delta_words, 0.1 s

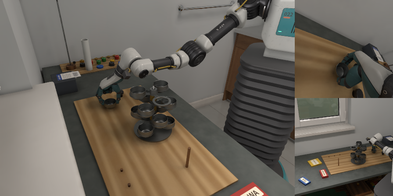R -170 501 790, 0 100 0, -100 0 -6, 47, tips 15 16 124, 24 78 125, 6 78 125, -10 40 65, -21 39 58. Base. Camera 1320, 0 52 85, 100 0 0

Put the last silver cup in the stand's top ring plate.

R right 1 up 2 close 16t502528493i499486498m500486496r500500497l501500498 B500500500
